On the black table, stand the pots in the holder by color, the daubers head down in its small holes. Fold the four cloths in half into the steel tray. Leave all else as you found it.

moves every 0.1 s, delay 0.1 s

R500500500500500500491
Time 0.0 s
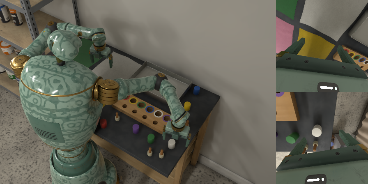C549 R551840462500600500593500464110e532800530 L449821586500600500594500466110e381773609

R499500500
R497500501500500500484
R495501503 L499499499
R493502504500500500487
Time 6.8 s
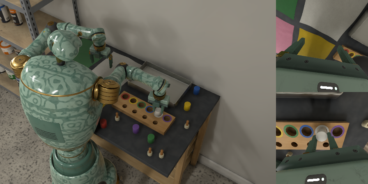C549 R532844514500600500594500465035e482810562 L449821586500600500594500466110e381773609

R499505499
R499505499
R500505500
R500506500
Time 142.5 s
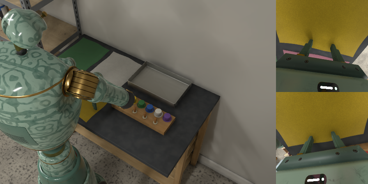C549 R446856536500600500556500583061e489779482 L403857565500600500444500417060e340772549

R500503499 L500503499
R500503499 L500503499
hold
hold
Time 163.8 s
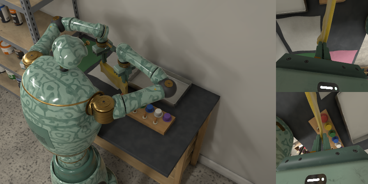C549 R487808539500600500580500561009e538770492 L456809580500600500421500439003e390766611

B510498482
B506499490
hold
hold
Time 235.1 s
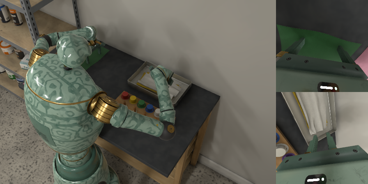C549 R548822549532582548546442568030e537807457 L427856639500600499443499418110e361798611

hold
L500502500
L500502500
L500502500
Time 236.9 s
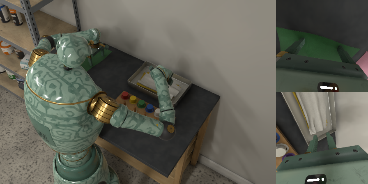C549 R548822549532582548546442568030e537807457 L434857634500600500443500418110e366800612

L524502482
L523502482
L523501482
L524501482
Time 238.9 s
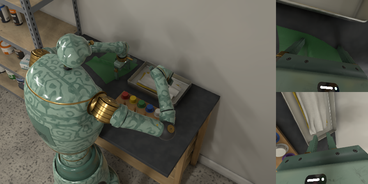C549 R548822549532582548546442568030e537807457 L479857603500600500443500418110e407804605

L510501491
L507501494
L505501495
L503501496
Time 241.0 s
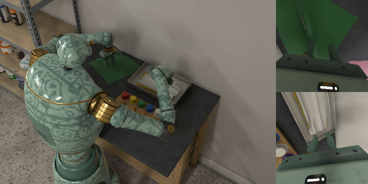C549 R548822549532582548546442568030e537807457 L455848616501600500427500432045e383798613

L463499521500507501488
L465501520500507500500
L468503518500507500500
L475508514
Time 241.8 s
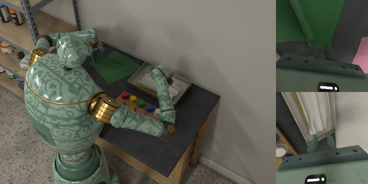C549 R548822549532582548546443568030e537807457 L432852629500600499418500443020e362799611

hold
hold
L500500500
L497502500
L494504500500499500500
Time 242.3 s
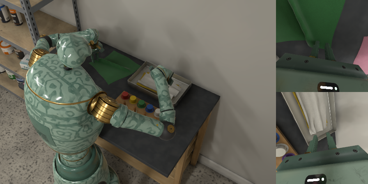C549 R548822549532582548546442568030e537807457 L431854630500600499417500444020e361799611

L492505500
L492505500
L493504500
L495503500
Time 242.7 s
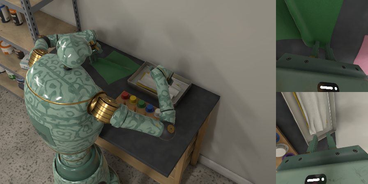C549 R548822549532582548546442568030e537807457 L428856630500600499418499443020e359799610

L497503500
L499503499
L500502499
L500502499
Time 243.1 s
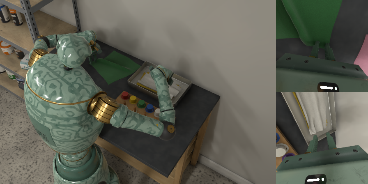C549 R548822549532582548546442568030e537807457 L427857630500600500418500443020e358800610

hold
L500502499500500500500
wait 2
L500502498500499500500
L499502495500498500500
L499501490500496500500
L499502486499495500500
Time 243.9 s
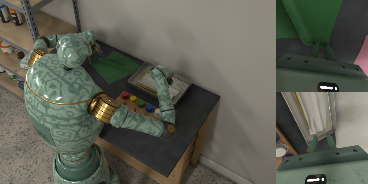C549 R548822549532582548546443568030e537807457 L427857630500600501419500442020e358800610

R500499499 L499502484499493500500
L499502482499492500500
L498502481499492500500
L498502480499492500500
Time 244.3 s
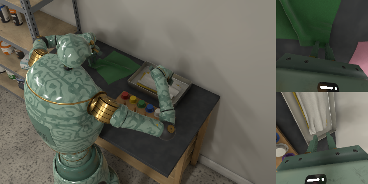C549 R549822549532582548546442568030e537807457 L427857624500600501424501435020e356799610

L498502480499492500500
L498502480499492500500
L498502481499492500500
L498502481499492500500
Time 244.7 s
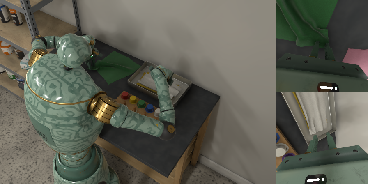C549 R549822549532582548546442568030e537807457 L426857617501600501432501426020e354799609

L499502483499493500500
L499502486499494501500
L499502489499496501500
L499502490499497500500
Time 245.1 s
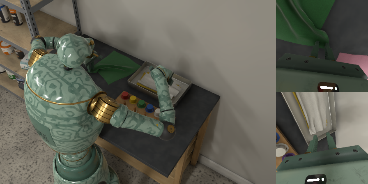C549 R549822549532582548546442568030e537807457 L426857611500600501440501420020e353799609

hold
hold
L500502497
hold
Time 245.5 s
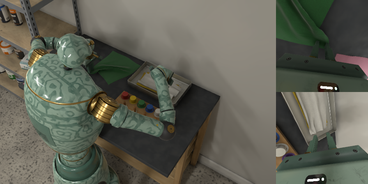C549 R549822549532582548546442568030e537807457 L426857609500600501442501418020e353799609

hold
R492500503499501501500
R483500506497502503500
R474501510495503504500
R468501512494504505497
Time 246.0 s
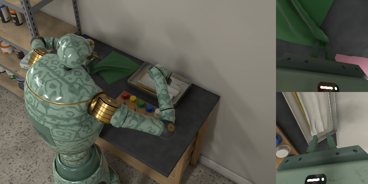C549 R545822550531583546548445568030e538807460 L426857609500600501442501418020e353799609

R462502514493504505500
R458502516493504506500
R456502517492505507500
R455502517492505507497e493487543
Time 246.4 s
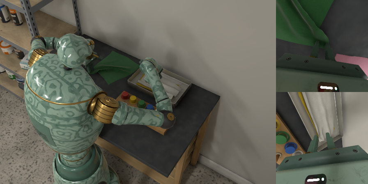C549 R530823556527589536556455570027e537804474 L426857609500600501442501418020e353799609

R455502516492505507500e491485542
R454502516492505507500e489484541
R455501516492505507500e487482540
R455501517492505507500e483484539
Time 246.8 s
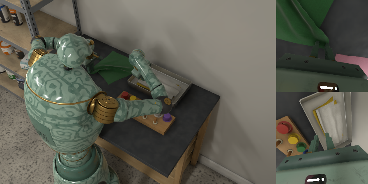C549 R512825563520595524565469569024e534798492 L426857609500600501442501418020e353799609

R455502517493505507500
R455503517493505507496
R456506517493505507500
R457510517494505507500e471500530
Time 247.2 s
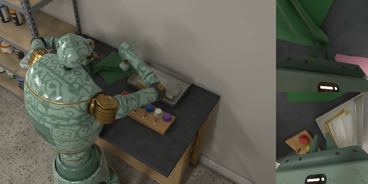C549 R493826571512599512572483567020e526792508 L426857609500600501442501418020e353799609

R458514517495505505500e469508526
R460518518497505504500
R462522518498505504500
R464526517499505504500
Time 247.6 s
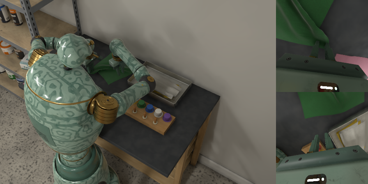C549 R476832579505600503578494562020e514793520 L426857609500600501442501418020e353799609

R468528515499504503500
R474528512499503502500 L499502498499500500500
R484527508
R492525504
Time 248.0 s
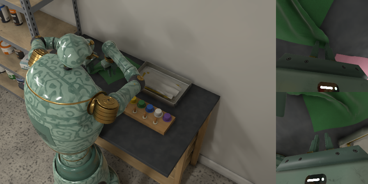C549 R462843585501600499582500557020e500799525 L426857609500600501442501418020e353799609

R498520501e493517494
R500514500
hold
R500502500
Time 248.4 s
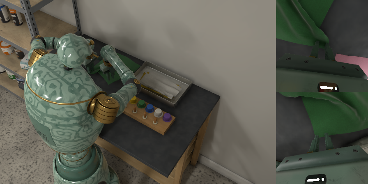C549 R460851586500600499582500557020e496805524 L426857609501600501442501418020e353799609

hold
hold
hold
R499502499501500501500
R499505499
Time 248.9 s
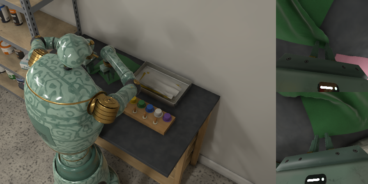C549 R460852586500600500582500557020e496805524 L426857609501600501442501418020e353799609

R499507500
R499507500
R498506500
R499505500
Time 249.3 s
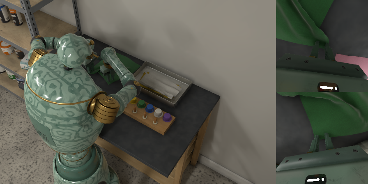C549 R460855586499600501582500557020e496807523 L426857609501600500442501418020e353799609

R499503500
R500502499
R500501499
R500502500
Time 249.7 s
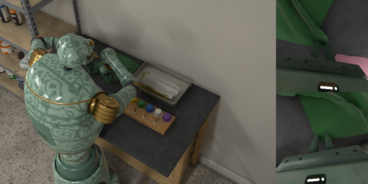C549 R460856586499600501582500557020e495808523 L426857609501600501442501418020e353799609

hold
hold
L500502498
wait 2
R501502499500499500500
R502501497500497500500
R505501494500495500500
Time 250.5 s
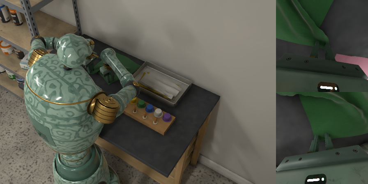C549 R460856586499600501582500557020e495808523 L426857609500600501442501418020e353799609

R507502492500494500500
R508502491499493499500
R510502490499491499500
R511502489499490499500
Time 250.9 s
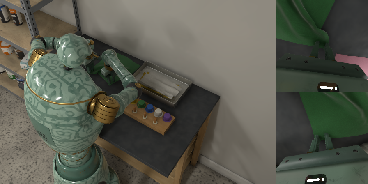C549 R462856584499600501577500564020e498809521 L426857609501600501442501418020e353799609

R511502488499490500500
R510502488499490500500
R511502489499491499500
R510502490499492499500
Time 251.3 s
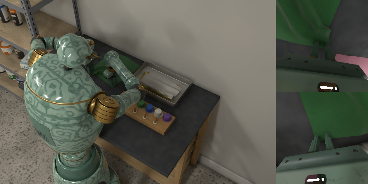C549 R465856580499600500567500574020e503810518 L426857609501600500442501418020e353799609

R508502491499493499500
R507502493500494500500
R505502494500496500500
R504502496499498499500
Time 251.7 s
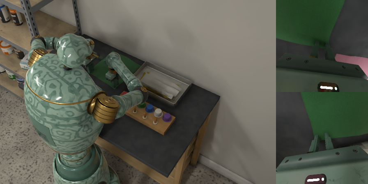C549 R468856577500600501559500581020e506811515 L426857609501600500442501418020e353799609

R502502497499499499500
hold
hold
R502496499 L500496498
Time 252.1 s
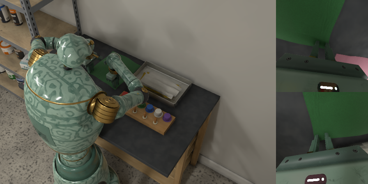C549 R469856576500600500558500582020e507811515 L426857609501600501442501418020e353799609

R502490500499500500507 L500490499499500501507
R505487505 L505487505
R508489512500501500512 L510489511500501500511
R512493519500502500500 L516494518
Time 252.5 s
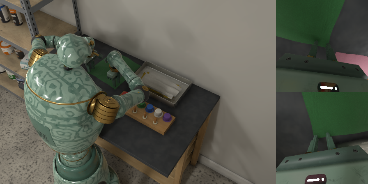C549 R471853577500600500558500582039e507808516 L427853610500600500442500418038e354798610

R515496523500502500511 L519497522500502500512
R516498524500502500500 L521498523500502500500
R517499525500502499510 L521498523500502500510
R516499524501502499500 L520499522500502500500
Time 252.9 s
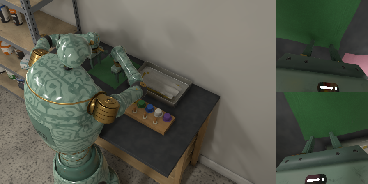C549 R477851587500600499560501580060e505805520 L435852619499600499440499420061e362798612

R515500522 L518500521
R512502519501501500500 L515502518501501499500
R510504515 L512504514
R507504511 L508505510
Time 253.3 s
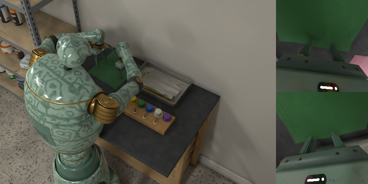C549 R483852595500600499562501579060e499801525 L442853627499600499438499421060e371800612

R505503508 L506504506
L503502503
R501500501
hold
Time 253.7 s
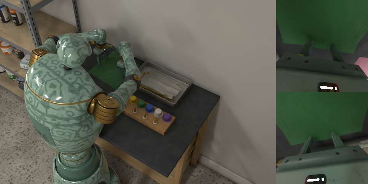C549 R484853598500600499562501579060e496799527 L444854630500600499438499421060e374801612

hold
hold
R500502500 L500502500
R500504500 L501504501
R500506500 L501505501
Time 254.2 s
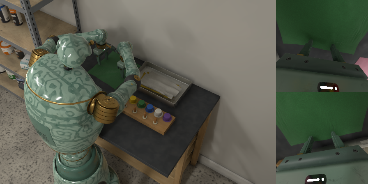C549 R485854598500600499562501579060e496799527 L444855630500600499438499421060e374801612

R500505500 L501505501
R500505499 L501505501
R500504499 L501504501
R500504499 L500504500
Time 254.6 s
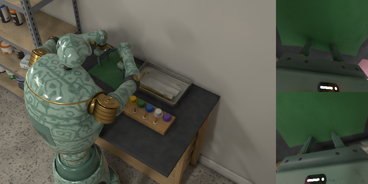C549 R485856598500600499562501579060e495800527 L445857631500600499438499421060e375802612

R500504500
R500504500
L500503500
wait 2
R500503500
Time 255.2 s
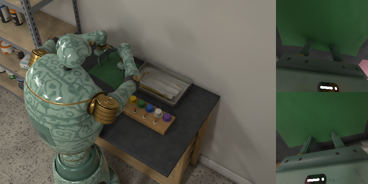C549 R484857598500600500562500579060e495800527 L445857630500600500438500421060e375802612

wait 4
R500503500500500500490 L500503500499500500490
R500503500500500500490 L500503500499500500490
L500503500499500500490
hold
R500503500500500500492
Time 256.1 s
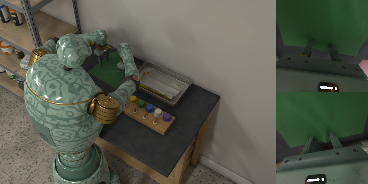C549 R484857598500600500562500579051e495800527 L445857631500600500438500421043e375802612

hold
hold
hold
R500503500500500500491 L499504500499500501492
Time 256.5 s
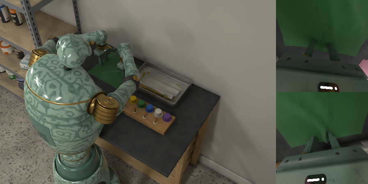C549 R484857598500600500561500579044e495800527 L445857631500600500438500421043e375802612

hold
L499503499
hold
R501503500500500500492 L499503499499500500491
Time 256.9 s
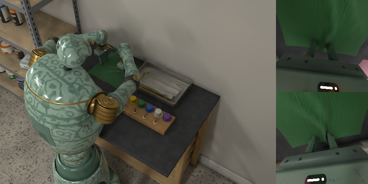C549 R484857598500600499561500579035e495800527 L445857631500600500438500421036e375802612

hold
L499504499
hold
R500503499500501500490 L499503499500500501492
R500503499500501500490
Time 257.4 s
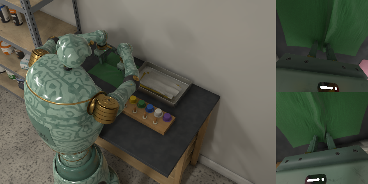C549 R484857598500600500561500579028e495800527 L445857631501600500438500421027e375802612

R500503500500500500500
hold
R500503500500500500492 L499504499499500500490
L499504499499500500490
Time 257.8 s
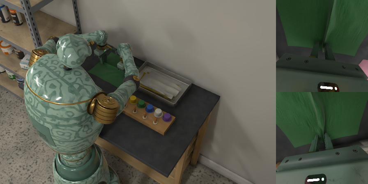C549 R484857598500600500562500579019e495800527 L445857631500600500438500421020e375802612

R501503500500500500494
L499503500
L499503500499500501495
L499503500499500501495
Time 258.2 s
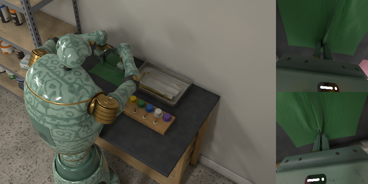C549 R484857598500600500562500579004e495800527 L445857631500600500438500421011e375802612

R501504500
hold
R501503500
L500504501
hold
R501504500 L500503501
hold
hold
hold
R501503500
hold
hold
R501504500
hold
hold
R501503500 L500504501
hold
L500503501
R501504500
hold
hold
hold
R501503500
hold
L500504501
R501504500
L500503501
hold
hold
R501503500
hold
hold
hold
R501504500
hold
hold
L500504501
R501503500
hold
L500503501
R501504500
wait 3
R501503500
hold
hold
R501504500
hold
L500504501
hold
hold
R501503500 L500503501
R501502500
L500502501
R501500500 L500501501
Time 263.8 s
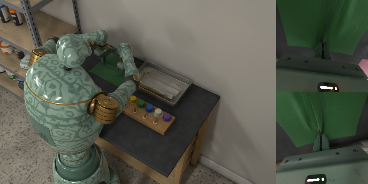C549 R484857598500600500562500579004e495800527 L445857630499600499438499421003e376802612

R501499500 L500499501
R501497500 L500497500
R500493499 L499494500
R500491499 L499491499
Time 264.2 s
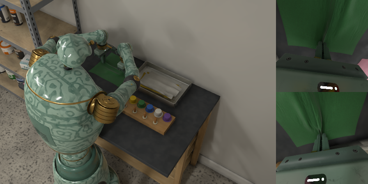C549 R485856599500600500562500579004e495800527 L445857631499600499438499421003e376802612

R500490499 L499489500
R500489500 L500489500
R499488500 L500488500
R499488499 L500489499
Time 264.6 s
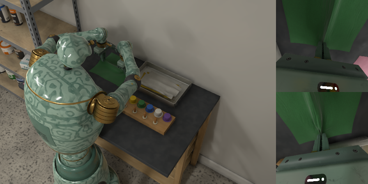C549 R485851599500600500562500579004e496799527 L445852631500600499438499421003e375800613

R500492499 L500492499
L500497499
hold
hold
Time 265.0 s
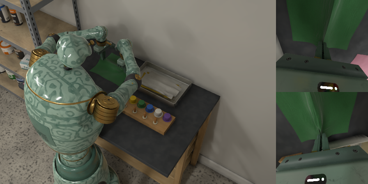C549 R485849598500600500562500579004e497797527 L445850631499600499438499421003e375798613

hold
R500496500 L500495500
R500491500500500501500 L500491500501500499500
R499486500 L499486500
R500482499 L499482499
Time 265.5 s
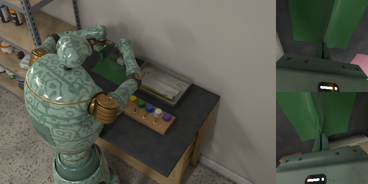C549 R485847599500600500562500579004e497797528 L445848631500600500438500421003e375797614

R500477500 L499477499
R500474500 L500474499500499500500
R500470500 L499469499
R500467499 L499467499
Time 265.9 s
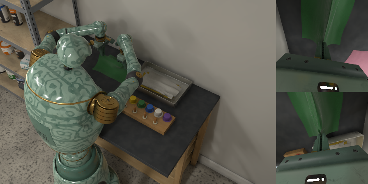C549 R485838599499600500561500579004e499793528 L445839631501600500439501421003e374793615

R500465500 L499466499
R500466500499499500500 L500465499
R500466500 L499465499
R501466499 L500466499500499501500
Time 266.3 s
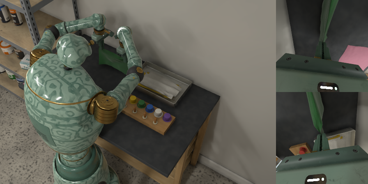C549 R485825599500600500561501579004e500785530 L444825630501600500439501421003e374784617

R505467498501500499500 L504467497
R511470496 L510470494501500500500
R519478492503499498500 L518478491503500498500
R526487489505499497500 L525486488505499496500
